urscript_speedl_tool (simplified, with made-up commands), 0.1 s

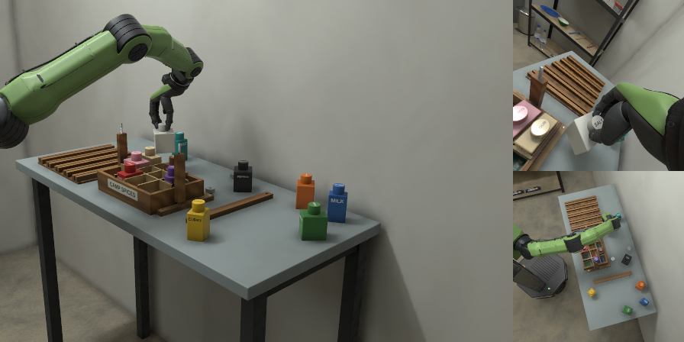R -270 401 1620, 2 100 1, -76 1 65, 23, tips 15 26 124, 23 64 125, 6 64 126, -10 43 56. Base. Camera 557, 1 32 95, 100 -4 0

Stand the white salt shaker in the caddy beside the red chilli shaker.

speedl(in_tool([0.000, 0.000, 0.000, 0.00, 0.00, 0.00]), a=5)
rq_move(234)
set_thumb([0.000, 0.000, 0.000])
set_index([0.000, 0.000, 0.000])
set_middle([0.000, 0.000, 0.000])
set_ring([0.000, 0.000, 0.000])
set_base([0.000, 0.000, 0.00])
